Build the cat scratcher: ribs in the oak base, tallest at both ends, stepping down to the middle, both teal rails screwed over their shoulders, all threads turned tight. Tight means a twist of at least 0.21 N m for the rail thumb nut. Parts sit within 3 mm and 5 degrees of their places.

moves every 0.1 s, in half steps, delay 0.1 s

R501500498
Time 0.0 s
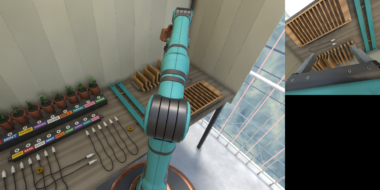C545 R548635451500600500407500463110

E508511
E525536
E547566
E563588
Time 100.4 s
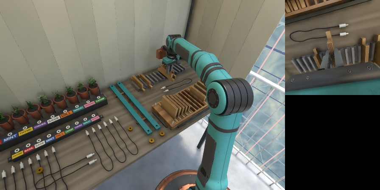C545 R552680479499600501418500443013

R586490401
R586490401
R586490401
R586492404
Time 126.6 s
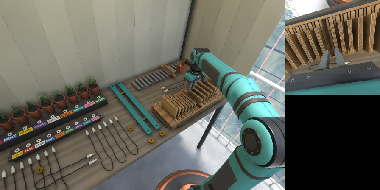C545 R578677439500600500418500443019

R463494627
R464496626
R465496624
R464496626
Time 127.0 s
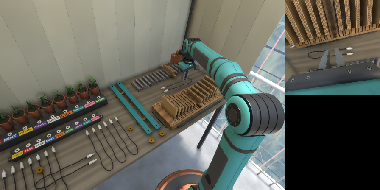C545 R571675462500600499418500443019

R464496626
R465500627
R465506624
R466520620
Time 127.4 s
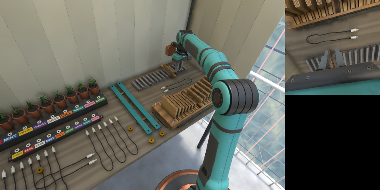C545 R565674485500600499418500443019

R470536603
R479560576
R486576544
R495580518
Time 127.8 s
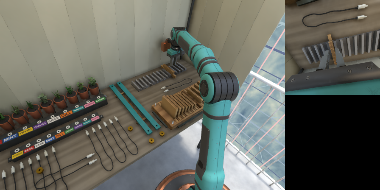C545 R559680505500600499418500443019

R498572503
R501552498
R501534498
hold
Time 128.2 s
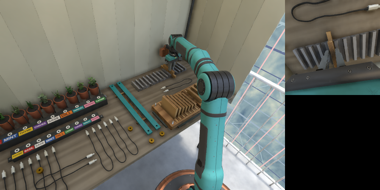C545 R558692507500600500418500443019

hold
hold
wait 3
R498498499
hold
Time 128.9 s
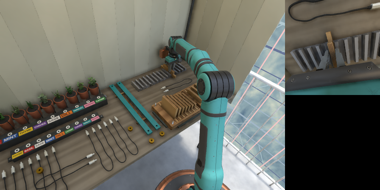C545 R558695507500600500418500443019

hold
hold
R500500497500500500492
hold
hold
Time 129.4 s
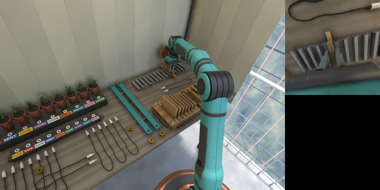C545 R558695507500600500418500443014

R501500498502500501497
R501494498
R501482498500500500497
R501462496500500500497
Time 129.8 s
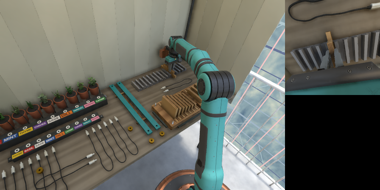C545 R558695507500600500418500443014

R504438488500500500497
R511424466
R523424436
R535440405
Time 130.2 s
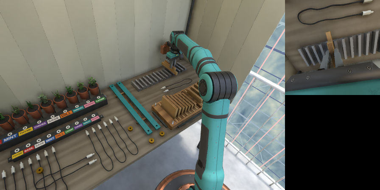C545 R560684504500600500418500443013

R541458385
R544474377
R544482374
R546488374
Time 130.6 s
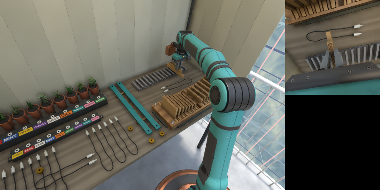C545 R567676484500600500418500443013

R545488373
R546490374
R545490376
R546492374
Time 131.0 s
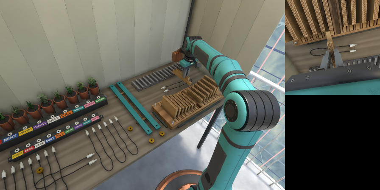C545 R574675464500600500418500443013

R545496373
R544506377
R542524388
R532542408
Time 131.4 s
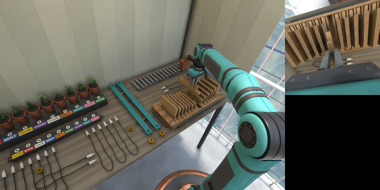C545 R583674439500600501418500443013

R522558440
R511562471
R504550491
R501532496
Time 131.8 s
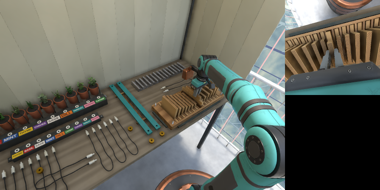C545 R587683430500600500418500443013

R500514497
R500506497
hold
hold
R501508498
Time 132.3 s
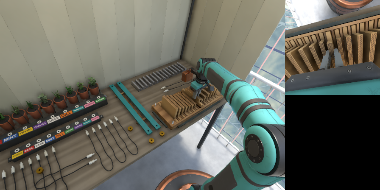C545 R587687429500600500418500443013

R500518500
R500528500
R500532500
R501530498
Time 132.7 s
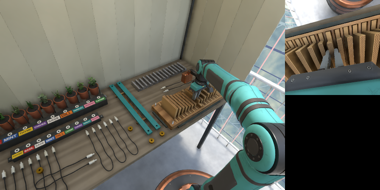C545 R587691429500600500418500443013

R501526498
hold
hold
R501504498500500500506
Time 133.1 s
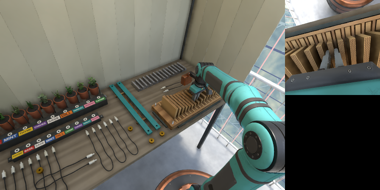C545 R587694429500600500418500443013

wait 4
R501500498
hold
hold
hold
R499502497500500500510
R499502497500500500506
hold
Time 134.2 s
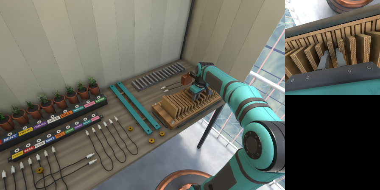C545 R587694429500600500418500443022

hold
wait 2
R501496498
R501482498
R501460498
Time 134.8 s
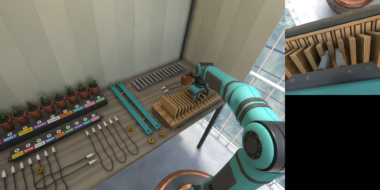C545 R587694429500600500418500443019

R500430500
R490412498
R468410497504500501500
R437424495508500503500
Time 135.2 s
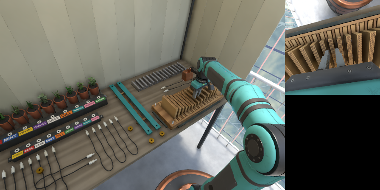C545 R587684430500600500418500443019

R405446497510500507500
R381466496510500507500
R370482495512500508500
R365492494513500509500
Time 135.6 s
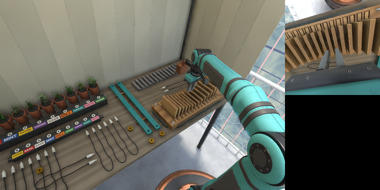C545 R572672429497600505418500443019

R364498496514500512500
R364500496512500511500
R364500496512500511500
R364500496512500511500
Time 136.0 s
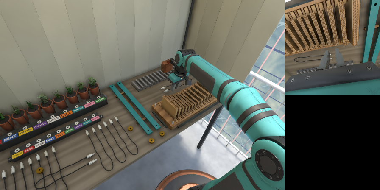C545 R548671429492599513418501443019

R364500496514500512500
R363500498514500512500
R364502496514500512500
R366510497512500511500
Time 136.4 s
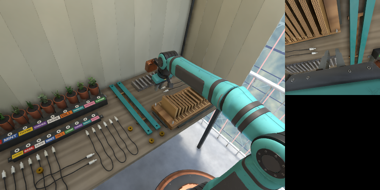C545 R523671428487597520418501443019

R371524496513500509500
R386542497512498508500
R417564497
R451580497504500505500
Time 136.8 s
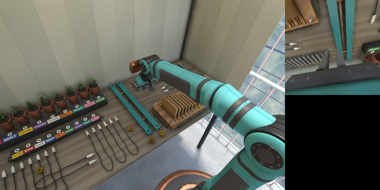C545 R500674428482594528418501443019

R480586498
R494576498
R500556500
R503534499
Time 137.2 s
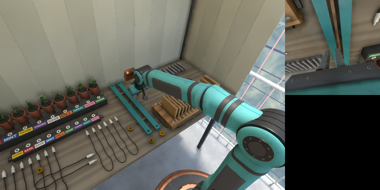C545 R494688428480594529418500443019

hold
hold
R501502498
hold
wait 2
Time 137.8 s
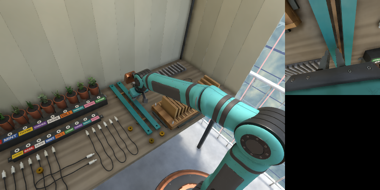C545 R494693428480593529418500443019

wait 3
R501506498502500501527
R501512498
R501518498
R503522499
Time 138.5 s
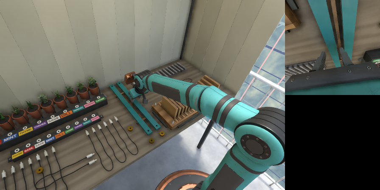C545 R494694428479593530418500443046

R503524499
R501524498
R501522498
R501518498
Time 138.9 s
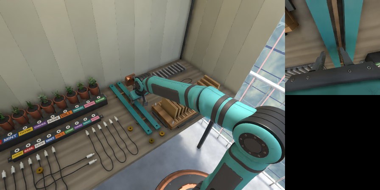C545 R494698428479593530418500443046

hold
R501504498
hold
hold
R501500498500500500460
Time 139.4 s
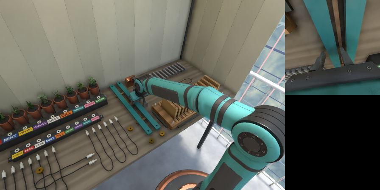C545 R494700428479593530418500443046

R501500498500500500460
R501500498500500500466
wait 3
R500494500
R500480500
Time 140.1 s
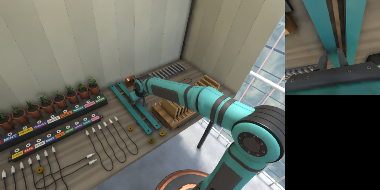C545 R494700428479593530418500443030

R501456498
R501428498
R512408496500504500500
R532400496500514500500
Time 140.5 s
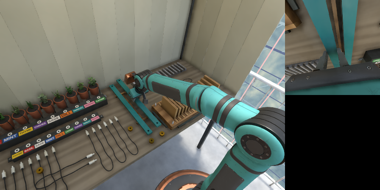C545 R494693428480593530418500443030

R556410492500524500500
R578428491500534500500
R589444490500538500500
R595458491498542499500
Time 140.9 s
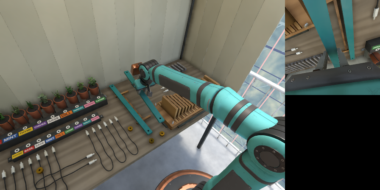C545 R502677427483593532411500454030

R594466489499542497500
R596472488499542497500
R598474487501542498500
R597474488500542500500
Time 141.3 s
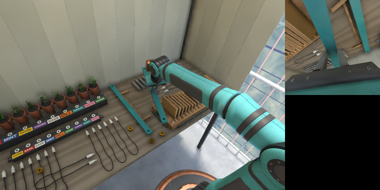C545 R521669425493594534402500482030

R597476488498542500500
R595476488498542498500
R596476486498542498500
R595476485500542498500
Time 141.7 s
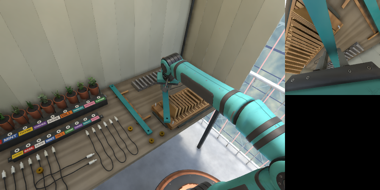C545 R539665423502594534400499508030

R597476487500542500500
R596476489500542498500
R596476488498542499500
R594476486499542498500
